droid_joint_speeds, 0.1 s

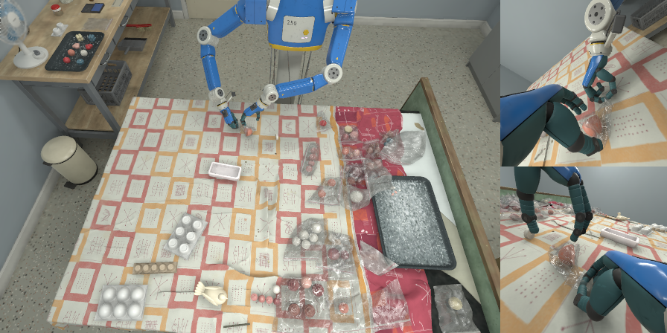R joints -1 59 -36 89 105 -20 -20, 438 -306 755, -5 51 -86, 99 11 1, 0, tips 18 38 106, 19 51 109, 7 45 63. L joints 51 4 -70 73 43 -49 10, 464 -224 841, 0 0 -100, -38 92 0, 62, tips 15 -8 125, 21 -84 125, 4 -86 125. Torso joints 701. Base. Camera 1497 -142 2072, -51 -4 -86, -7 100 -1

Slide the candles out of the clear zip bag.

[-0.12, -0.15, 0.24, -0.10, 0.29, -0.14, -0.22, 1.00, 0.000, 0.000, 0.000, 0.000, 0.000, 0.000, 0.000, 0.000, 0.000, -0.19, -0.20, 0.03, 0.02, -0.83, -0.22, 0.88, 0.39, 0.000, 0.000, 0.000, 0.000, 0.000, 0.000, 0.000, -0.012, 0.008, 0.000, 0.000, 0.000, 0.00]
